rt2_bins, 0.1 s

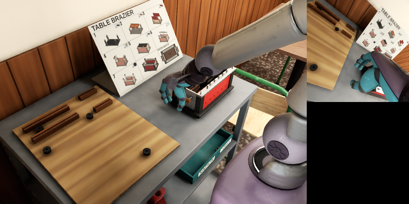R 404 9 156, -1 -2 -100, 99 -11 -1, 38, tips 15 20 124, 24 73 125, 6 73 126, -10 40 66, -22 39 59. Base. Camera -28 526 738, 54 -53 -65, -71 -71 0

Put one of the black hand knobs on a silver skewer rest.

0 128 143 123 128 128 128 155 128 128 128 128 128 128 128 128 128 128 128 128 128 128 128 128 128 128
